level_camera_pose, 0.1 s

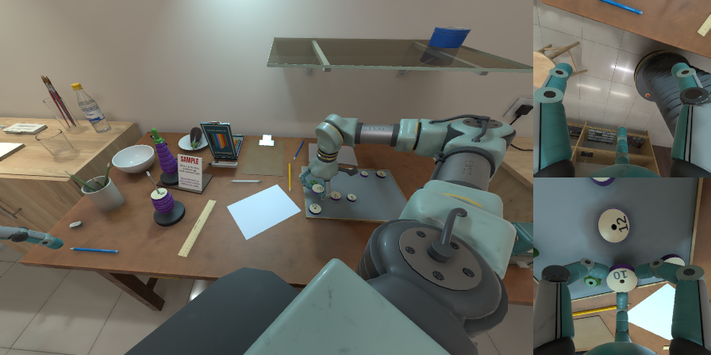R 183 519 484, 0 100 0, -76 0 -65, 39, tips 0 -28 132, 24 14 132, -24 14 132. L -451 336 127, 0 100 0, 75 0 66, 142, tips 0 82 147, 71 -41 147, -71 -41 147. Base. Head -41 43. Camera 547, 0 69 73, 100 0 0
R546630371500600500424500435039t500500500i500500500m500500500 L387584282500600500575500566142t500500500i500500500m500500500 B500500500 E500500

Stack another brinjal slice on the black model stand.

R539619369500600500426500433024t500505498i493496497m507496497
